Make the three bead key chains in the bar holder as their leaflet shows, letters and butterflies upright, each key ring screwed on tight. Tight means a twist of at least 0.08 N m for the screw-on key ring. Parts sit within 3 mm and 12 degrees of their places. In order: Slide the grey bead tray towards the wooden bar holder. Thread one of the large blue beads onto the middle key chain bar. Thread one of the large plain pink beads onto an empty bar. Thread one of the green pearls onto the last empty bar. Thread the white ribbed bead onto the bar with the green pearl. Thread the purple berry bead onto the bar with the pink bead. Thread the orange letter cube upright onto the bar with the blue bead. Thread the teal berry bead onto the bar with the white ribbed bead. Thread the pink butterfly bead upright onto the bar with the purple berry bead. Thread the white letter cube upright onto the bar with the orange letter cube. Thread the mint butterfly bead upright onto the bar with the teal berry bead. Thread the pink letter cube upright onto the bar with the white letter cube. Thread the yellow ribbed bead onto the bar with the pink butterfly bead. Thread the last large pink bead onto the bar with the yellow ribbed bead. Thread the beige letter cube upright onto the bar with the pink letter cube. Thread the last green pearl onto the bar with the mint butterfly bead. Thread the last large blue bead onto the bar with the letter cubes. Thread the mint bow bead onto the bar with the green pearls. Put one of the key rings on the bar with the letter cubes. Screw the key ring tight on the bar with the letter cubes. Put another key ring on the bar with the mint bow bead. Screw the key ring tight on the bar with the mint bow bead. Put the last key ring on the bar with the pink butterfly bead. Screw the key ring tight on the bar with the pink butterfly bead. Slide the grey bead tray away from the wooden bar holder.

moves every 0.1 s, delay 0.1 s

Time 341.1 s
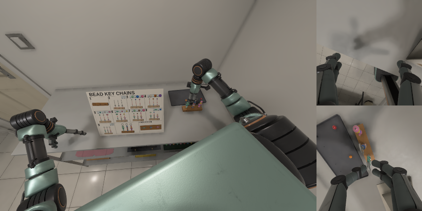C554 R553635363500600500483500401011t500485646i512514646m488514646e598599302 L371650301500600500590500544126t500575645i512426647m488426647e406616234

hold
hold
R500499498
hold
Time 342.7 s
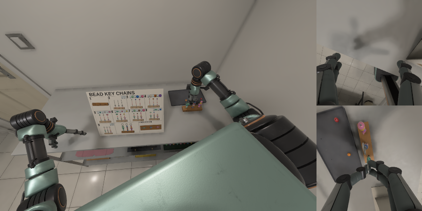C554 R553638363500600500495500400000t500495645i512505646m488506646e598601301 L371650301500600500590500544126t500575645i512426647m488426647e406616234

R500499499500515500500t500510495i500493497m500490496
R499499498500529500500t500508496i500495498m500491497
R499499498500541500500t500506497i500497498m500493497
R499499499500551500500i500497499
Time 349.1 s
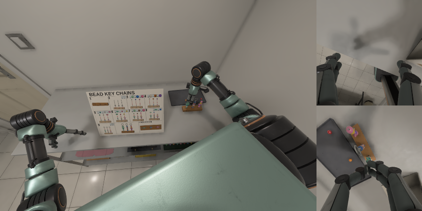C554 R553638363500600500456500410000t500494644i512503645m488505646e597601301 L371650301500600500590500544126t500575645i512426647m488426647e406616234

R499498499500555500500i500496498
R499499499500555500500t500509496i500495498m500492497
R499499500500556500500
R500499500500556500500m500491496
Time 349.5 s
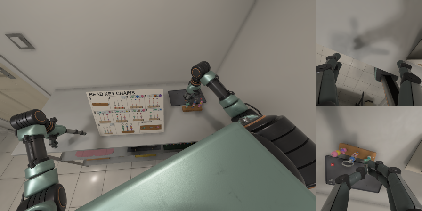C554 R552638363500600500404500471000t500494644i512503645m488505646e597602301 L371650301500600500590500544126t500575645i512426647m488426647e406616234

R500499500500556500500i500494498
R500499500501555500500
R500499500501555500500
R501499500500554500500
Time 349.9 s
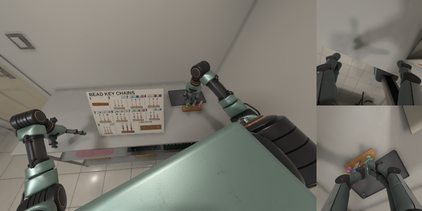C554 R552638364500600500414500552000t500494644i512503645m488505646e596602301 L371650301500600500590500544126t500575645i512426647m488426647e406616234

R501499500500555500500
R501499500500556500500
R501499500501554500500
R501499499501541500500
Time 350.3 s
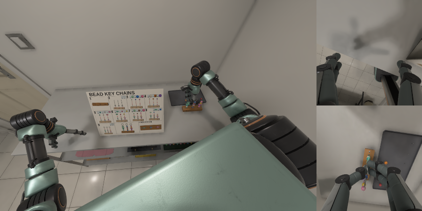C554 R552638364500600499480501598000t500494644i512503645m488505646e596602302 L371650301500600500590500544126t500575645i512426647m488426647e406616234

R501499498500519500500
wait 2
Rt500507497i500496498m500493497
Rt500502499i500499499m500498499
Rt500499500i500501500m500501500
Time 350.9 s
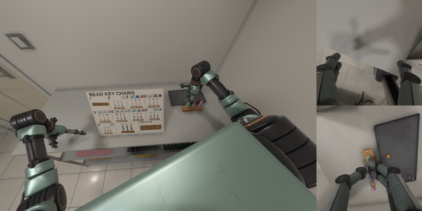C554 R552638364500600500507500600000t500494645i512503645m488505646e596601302 L371650301500600500590500544126t500575645i512426647m488426647e406616234

Rt500498500i500502500m500503500
Rt500496500i500504500m500504500
Rt500495500i500506500m500505500
Rt500494500i500508501m500506500
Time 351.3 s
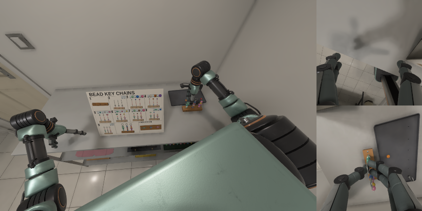C554 R553638364500600500506500600000t500491645i512506645m488508646e596601302 L371650301500600500590500544126t500575645i512426647m488426647e406616234

Rt500495501i500507501m500505500
hold
hold
R500497499500498500500t500499500
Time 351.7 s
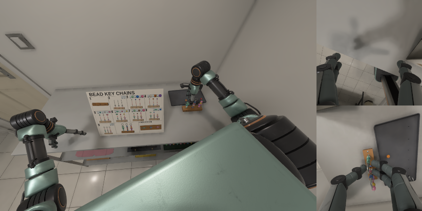C554 R553638364500600500506500600010t500486645i512513646m488513647e596601302 L371650301500600500590500544126t500575645i512426647m488426647e406616234

R499492499500490500500i500501500
R498487499500478500500
R499486498500463500500
R500488497500450500500
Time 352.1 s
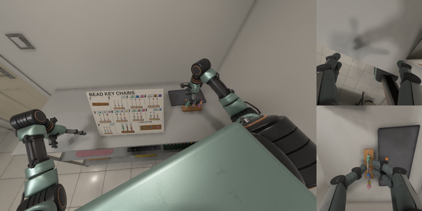C554 R552635364500600499482501598012t500485645i512514646m488514647e596601303 L371650301500600500590500544126t500575645i512426647m488426647e406616234

R501493497500445500500
R501497497500445500500
R501498498500443500500
R500498498500444500500
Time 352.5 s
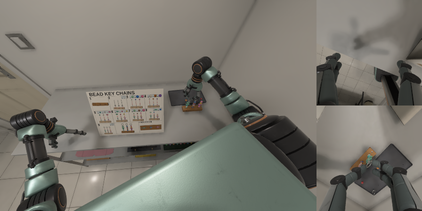C554 R552632364500600500416500554012t500485645i512514646m488514647e597599303 L371650301500600500590500544126t500575645i512426647m488426647e406616234

R500499498500445500500
R501499498500443500500
R502499499500444500500
R501499499500444500500
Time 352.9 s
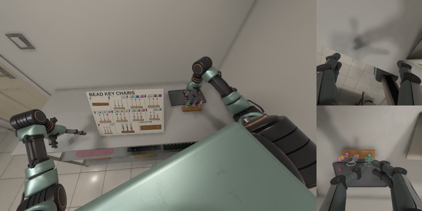C554 R552632363500600500404500473012t500485645i512514646m488514647e598599303 L371650301500600500590500544126t500575645i512426647m488426647e406616234

R501500499500444500500
R501501499500445500500
R501505498500448500500
R501509497500455500500
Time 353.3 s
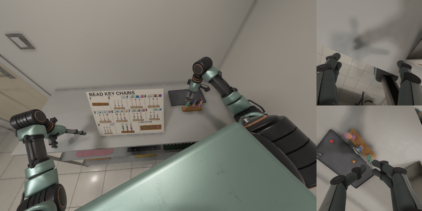C554 R553633364500600500454500411012t500485645i512514646m488514647e598598303 L371650301500600500590500544126t500575645i512426647m488426647e406616234

R501512498500468500500
R500511499500482500500
R500506499500492500500
hold
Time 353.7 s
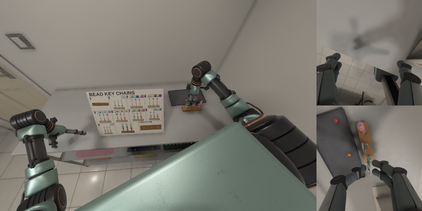C554 R553638363500600500494500400012t500485645i512514646m488514647e598600301 L371650301500600500590500544126t500575645i512426647m488426647e406616234

hold
Rm500499500
Rt500505500i500496500m500495500
hold
Ri500496500m500495500
Rt500505500i500495500m500495500
